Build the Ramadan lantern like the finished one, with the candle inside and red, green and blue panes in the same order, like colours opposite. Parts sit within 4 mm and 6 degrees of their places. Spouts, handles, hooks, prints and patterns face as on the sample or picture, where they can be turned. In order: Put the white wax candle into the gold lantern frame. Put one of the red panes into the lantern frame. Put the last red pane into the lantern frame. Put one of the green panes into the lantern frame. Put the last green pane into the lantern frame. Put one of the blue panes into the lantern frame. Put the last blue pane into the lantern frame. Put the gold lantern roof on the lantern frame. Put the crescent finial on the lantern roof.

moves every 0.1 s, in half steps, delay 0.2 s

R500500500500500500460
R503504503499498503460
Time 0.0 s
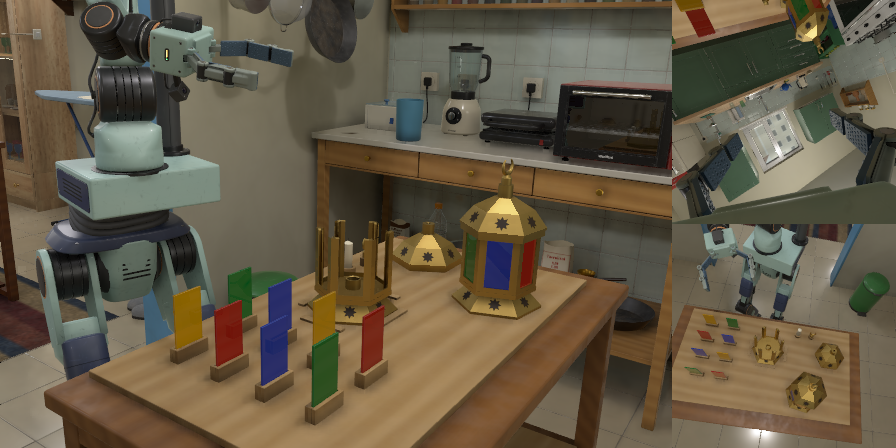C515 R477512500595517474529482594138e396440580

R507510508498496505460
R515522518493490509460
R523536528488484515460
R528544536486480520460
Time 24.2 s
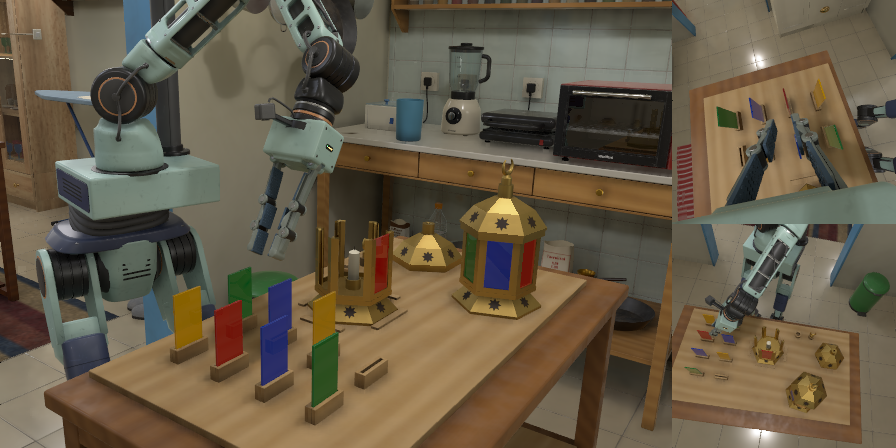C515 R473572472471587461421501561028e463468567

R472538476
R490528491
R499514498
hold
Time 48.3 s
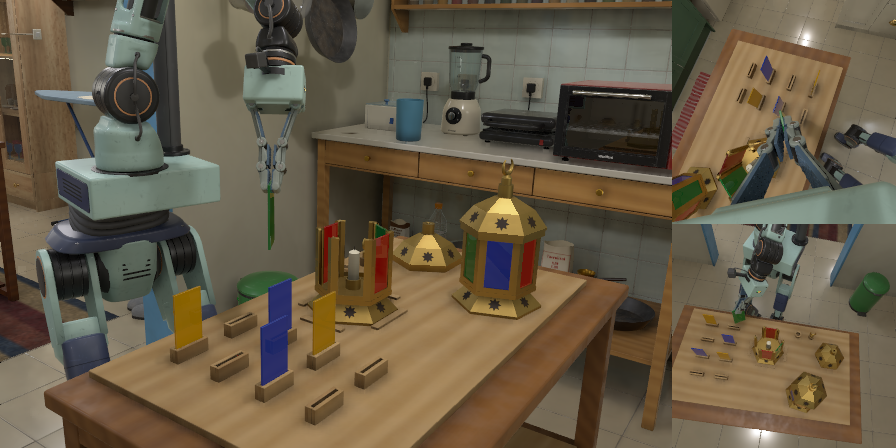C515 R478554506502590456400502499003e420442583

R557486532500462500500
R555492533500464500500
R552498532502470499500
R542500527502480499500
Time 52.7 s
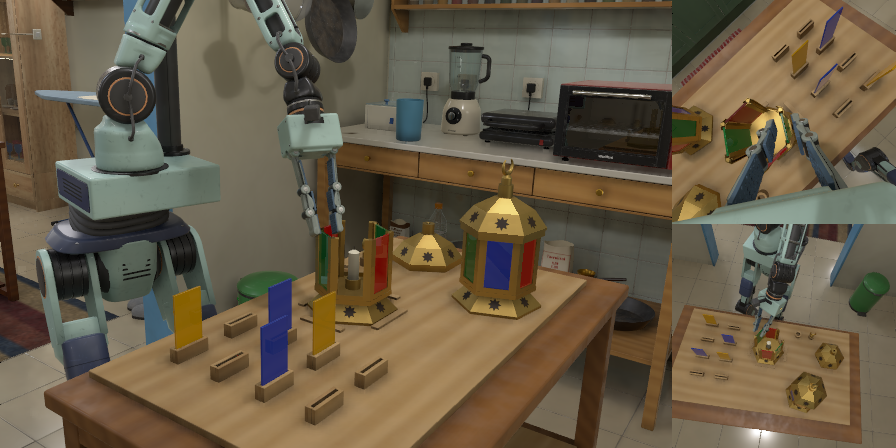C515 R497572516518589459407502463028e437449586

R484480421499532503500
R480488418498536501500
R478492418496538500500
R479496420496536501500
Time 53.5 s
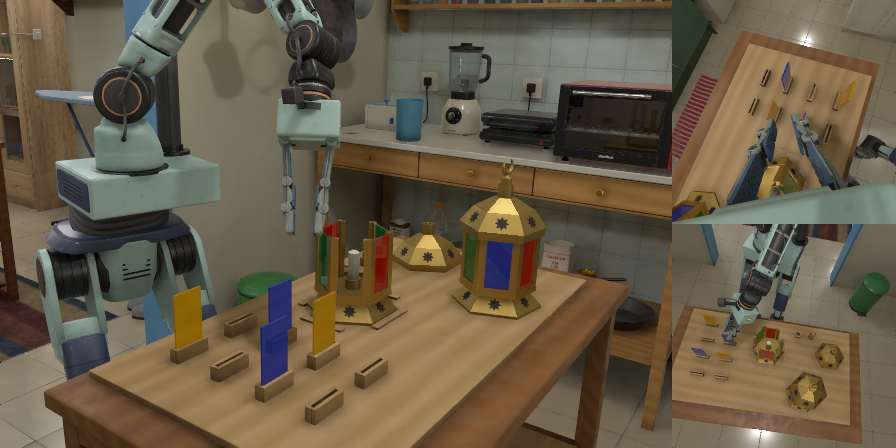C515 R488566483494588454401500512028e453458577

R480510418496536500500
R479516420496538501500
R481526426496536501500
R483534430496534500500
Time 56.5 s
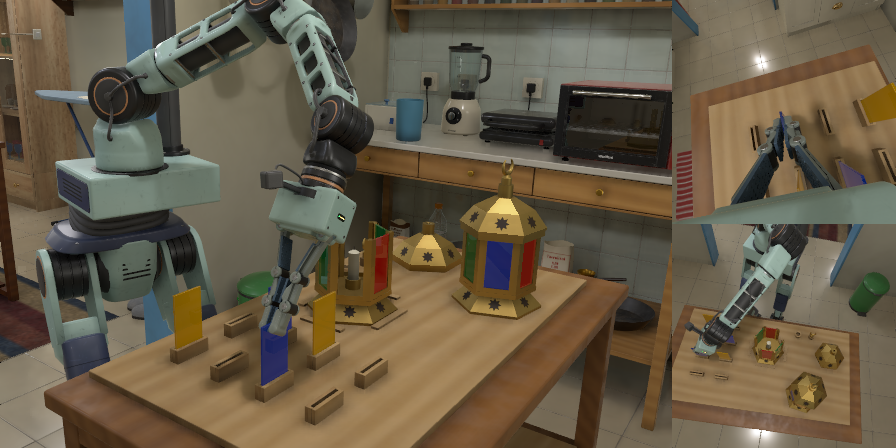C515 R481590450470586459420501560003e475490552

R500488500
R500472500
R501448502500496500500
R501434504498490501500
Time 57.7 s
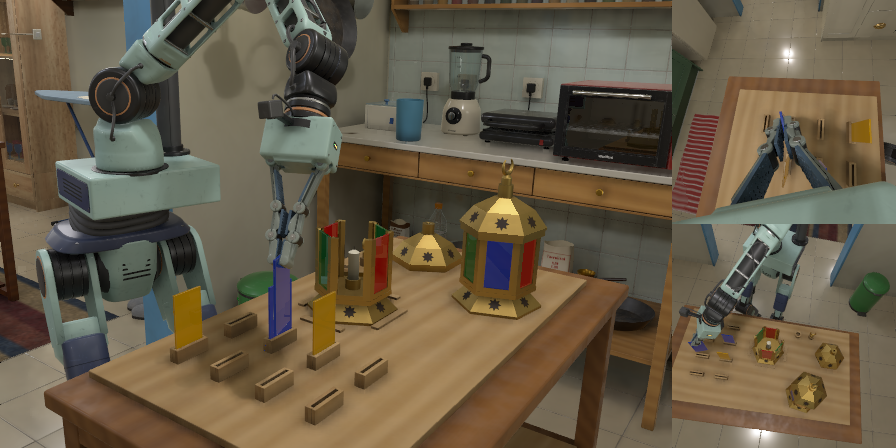C515 R484566455490586450403502523003e458464562

R514470531502462499500
R514474533500462500500
R518478536500462500500
R516480539500462500500
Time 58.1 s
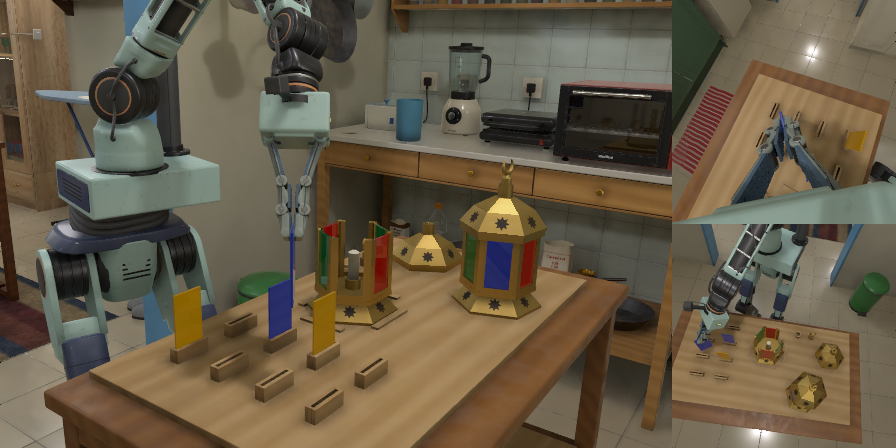C515 R486560461502586449400501498003e449456564

R516480539502462499500
R518484538502462499500
R518486538500462500500
R517488541500462500500
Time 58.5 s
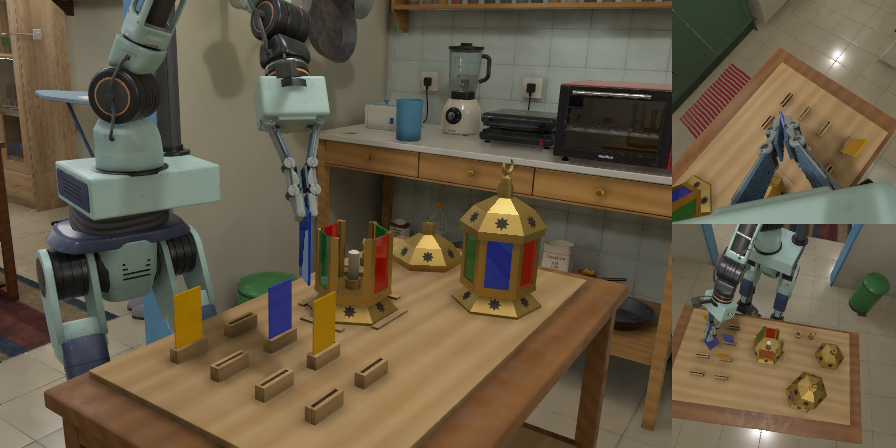C515 R490555470519586452406501466003e433448564

R518488542502460499500
R518490542502460499500
R518492542502462499500
R518492542500462500500
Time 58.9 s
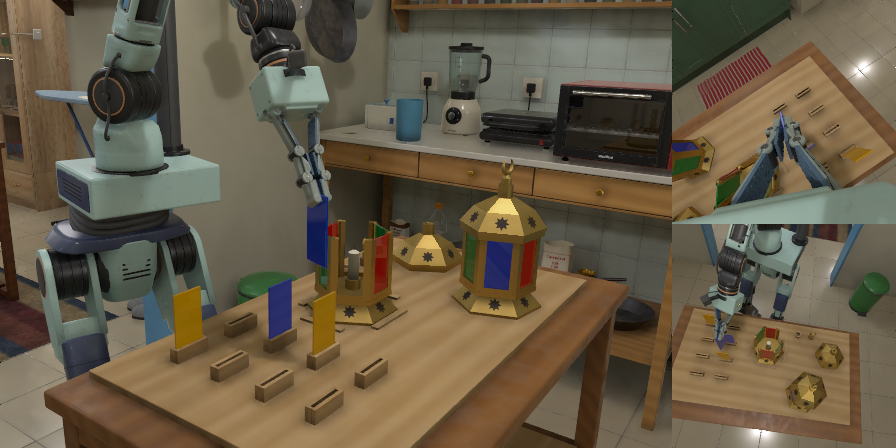C515 R494552479532586459420501440003e423444563

R518494542500462500500
R518496542500462500500
R518496542502462499500
R518498542502460499500
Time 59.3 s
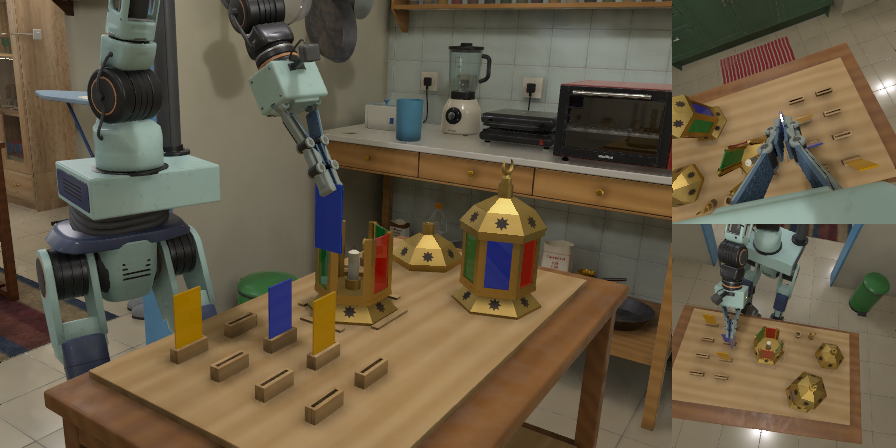C515 R498551488541586468438501422003e418443562

R518498542500460500500
R519498544500460500500
R518498549500462500500
R518500549500468500500
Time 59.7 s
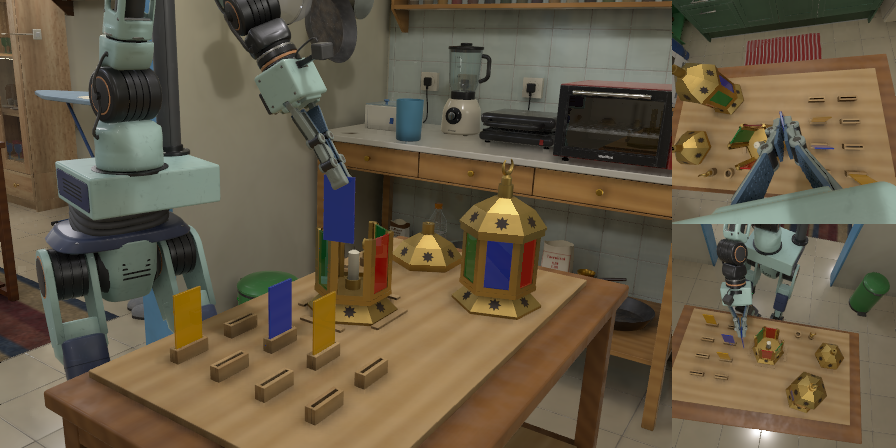C515 R502550498549586483467501406003e415443561

R515500541500480500500
R513500529
R506500517500496500500
R502500506
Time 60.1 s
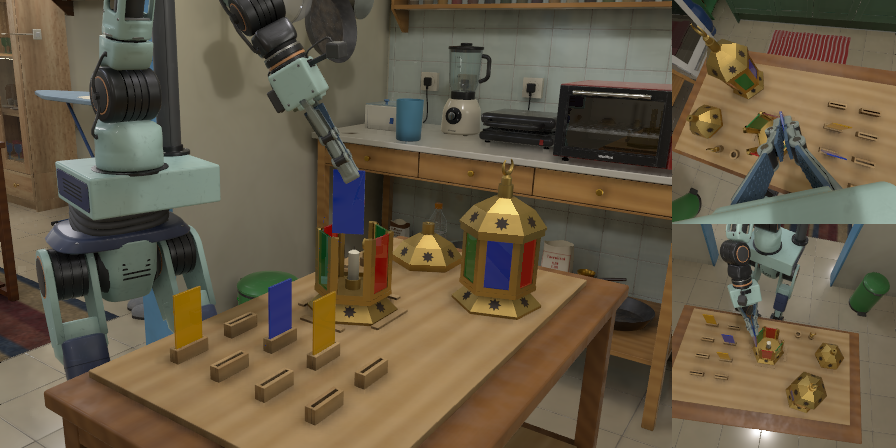C515 R506550508551586493486501401003e415443561

hold
hold
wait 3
R501508497
R503516497
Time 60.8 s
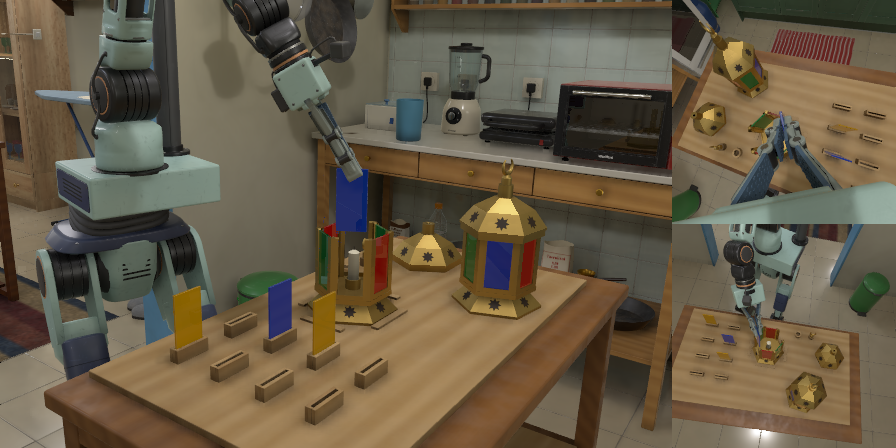C515 R507550509551586494487501401003e415443561

R501518497
R499518498
R500524500
R501534502e520506490
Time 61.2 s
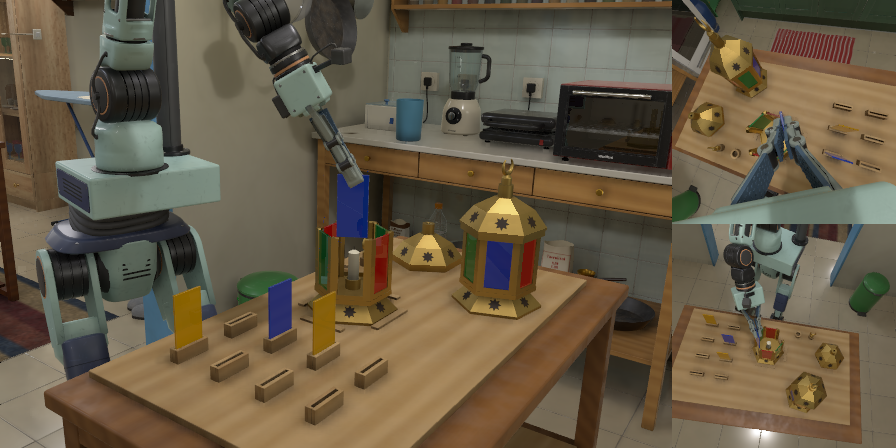C515 R507553508551586494487500401003e417443559

R501548502e524510485
R500560500e525514469
R500566500e523518459
R500566500e521520454
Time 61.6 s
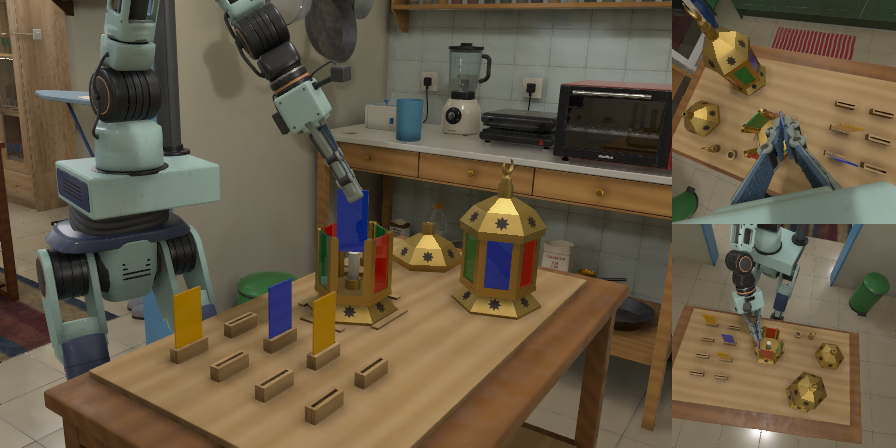C515 R507562508551586493487500401003e422446555

R501558502e516522456
R500550500e510520458
R500534500e507516467
R500520500e503508480
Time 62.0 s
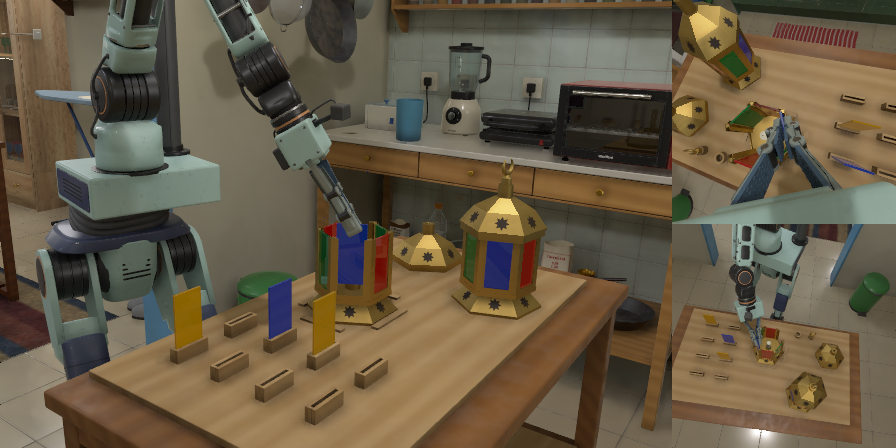C515 R507576508551586493487500401003e425450545

Re501504491
R501502502
hold
hold
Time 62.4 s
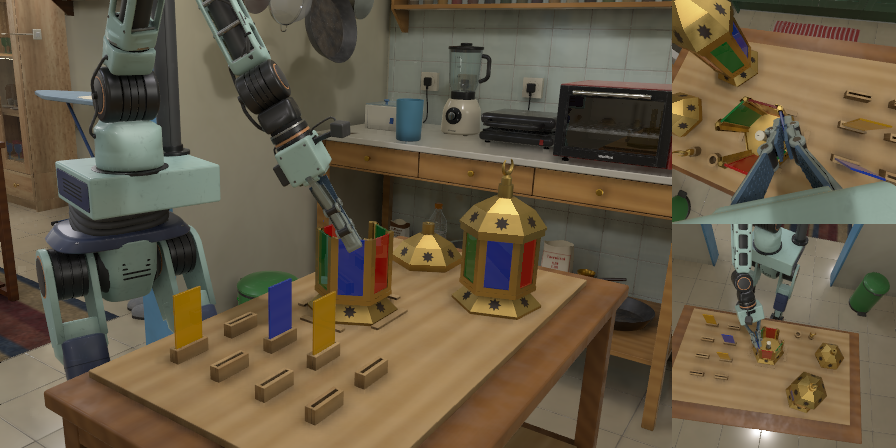C515 R507580508551586493487500401003e426451542

R500500500500500500522
hold
hold
hold
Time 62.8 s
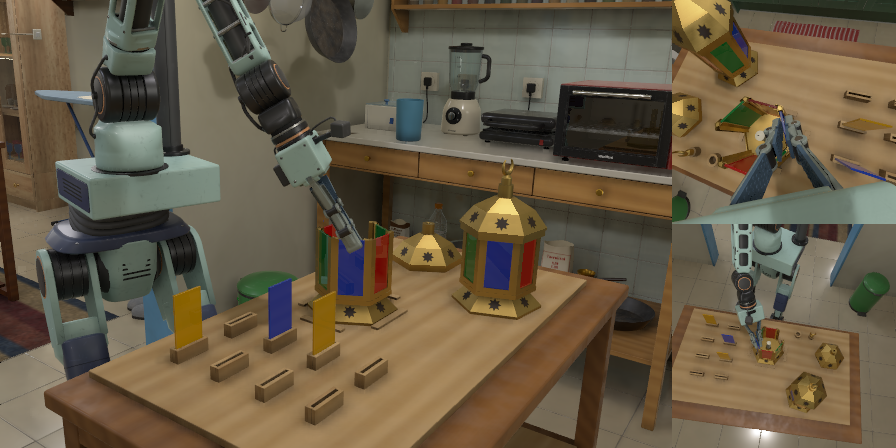C515 R507580508551586493487500401018e426451542

hold
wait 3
R500488500
R498474501500502500500
R495462498500506500500
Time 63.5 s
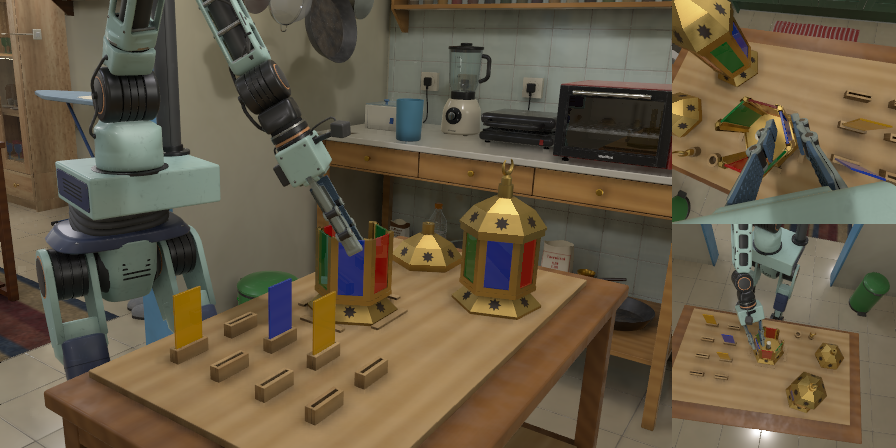C515 R507580508551586493487500401028e426451543

R490458491501512502500
R486470486501522502500
R484486485500532500500
R480494482500538500500
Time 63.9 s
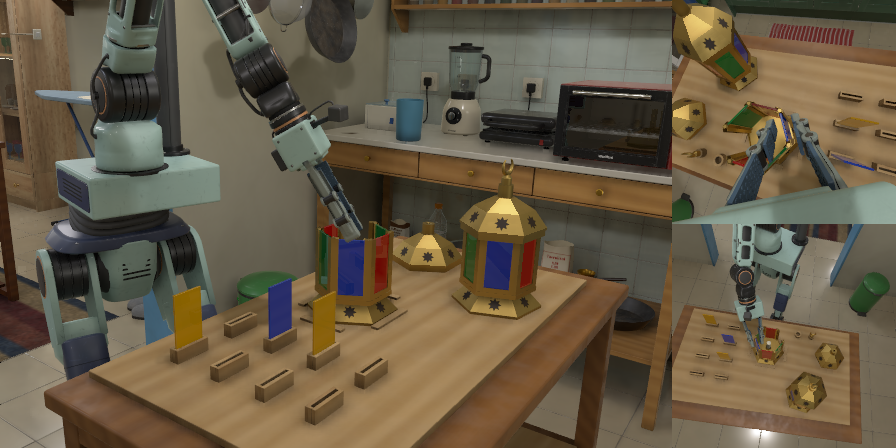C515 R506571507550586490480500402028e424447552

R480494482500538500500
R481496484501538502500
R483498483501538502500
R484500485501538502500
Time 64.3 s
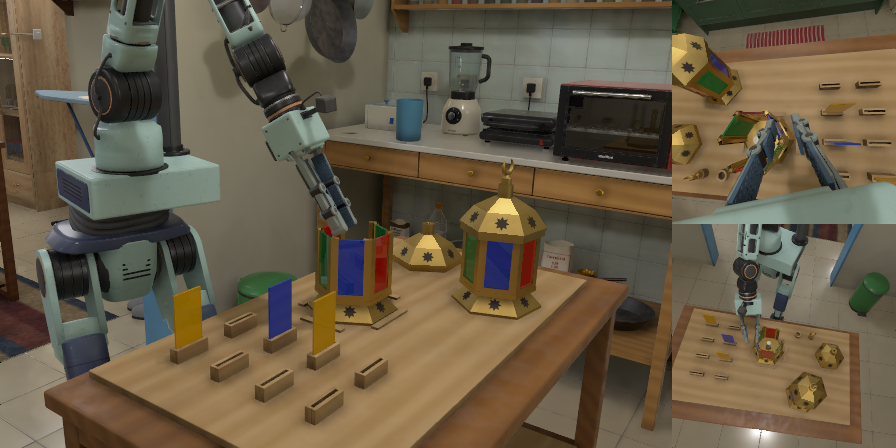C515 R502570504547586479457501410028e424446557

R481500484501538502500
R481500484500540500500
R480500482500540500500
R480500482501540502500
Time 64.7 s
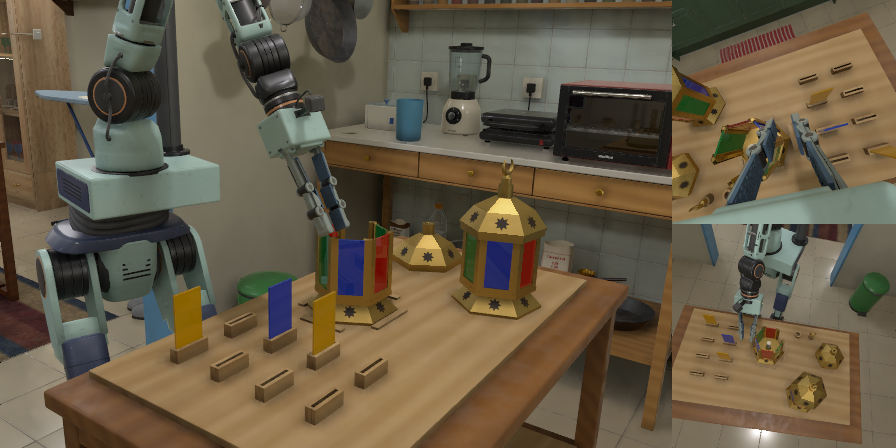C515 R498569500537587467431502428028e431446569

R483498483501538502500
R483500483500538500500
R480502482500538500500
R481502484498538501500
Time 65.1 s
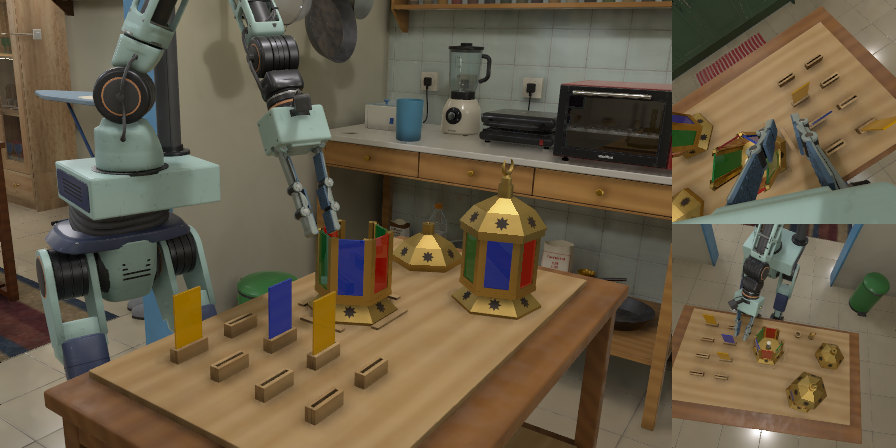C515 R494569496526587458413502451028e441450581

R482502485499538503500
R482504485501538502500
R481504484500538500500
R479506484500538500500
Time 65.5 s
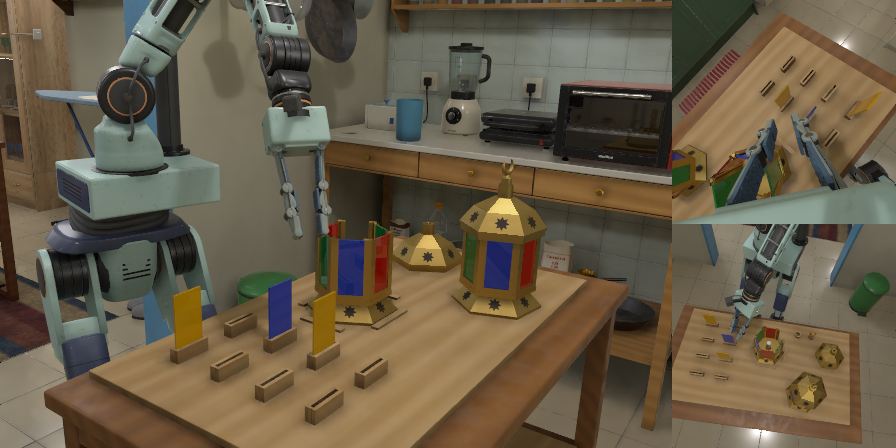C515 R490570493513587453403502478028e452458591

R482508485500538500500
R482510485501538502500
R482512485501538502500
R484514487500538500500e546556509
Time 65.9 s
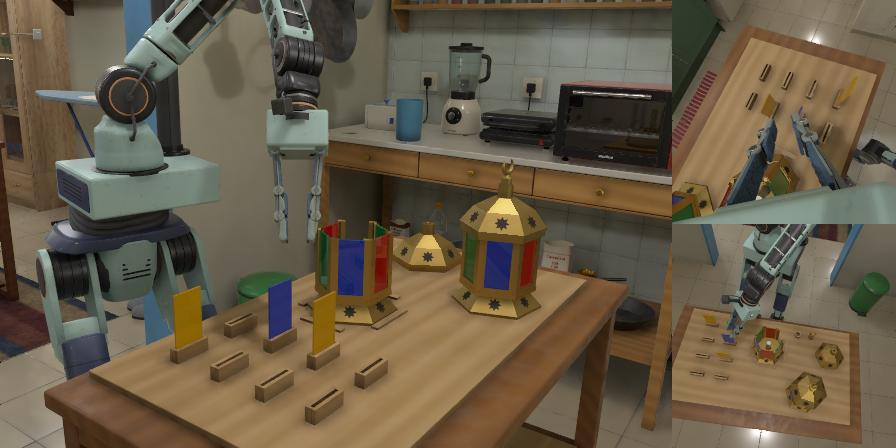C515 R486571490501588452400503503028e460466595

R485516488500536500500e544556503
R486516490501536502500
R488520492503538501500
R491524493500538500500
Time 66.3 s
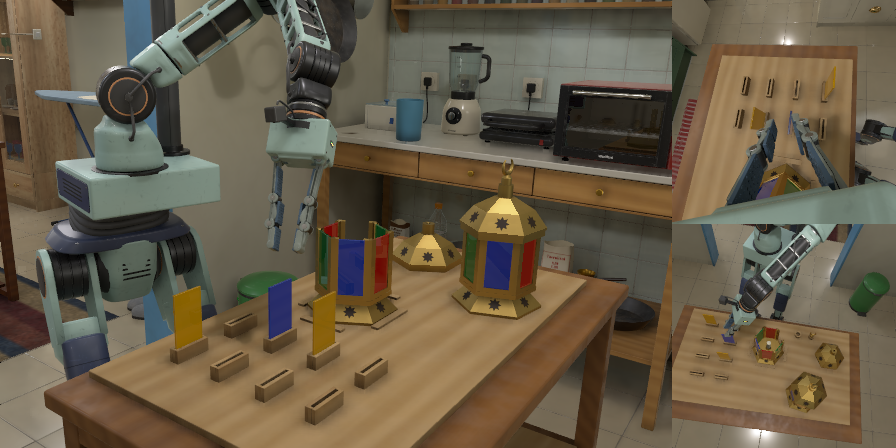C515 R482574487485588455406502535028e472481596

R492526495500534500500
R492524496500524500500
R497522497500514500500
hold
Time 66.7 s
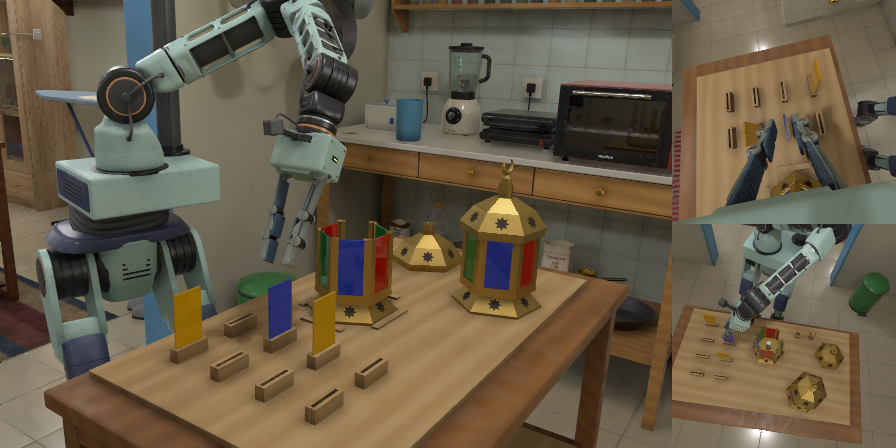C515 R480579486473588461419501558028e478491593

R501504502
hold
hold
hold
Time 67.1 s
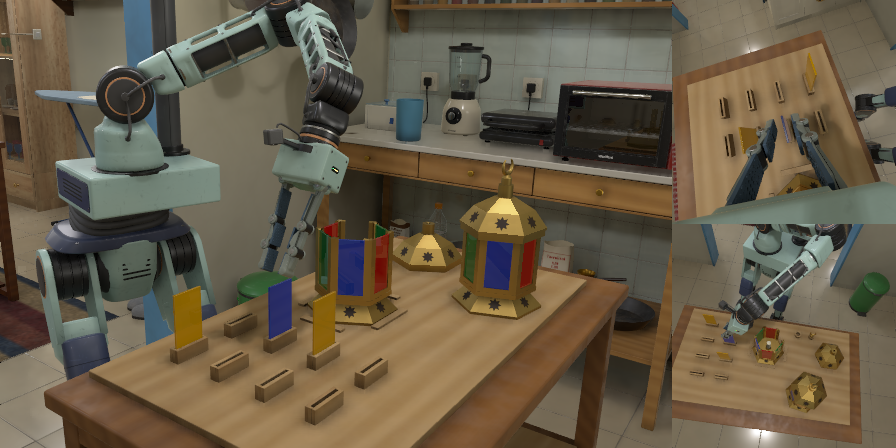C515 R480582486472588462421501562028e479492592

R502508499
R504518499
R504530499
R503534501499498498500
R503530501
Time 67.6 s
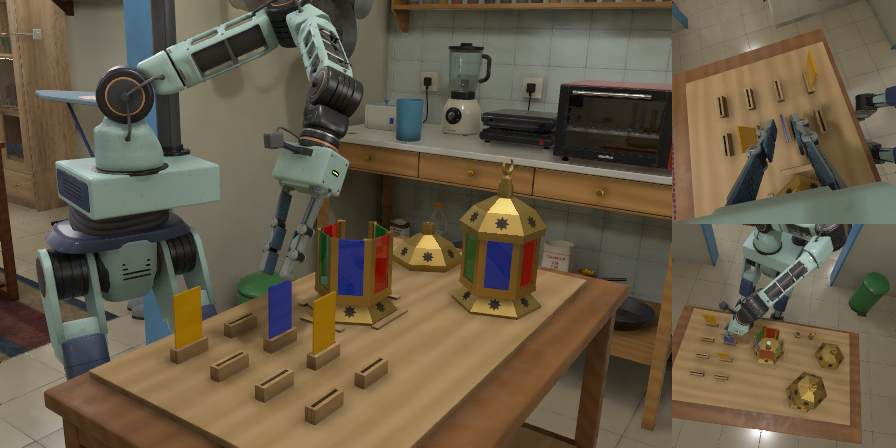C515 R481584485472588462421501561028e480494591

R500520500
R500510500
R500504500
hold
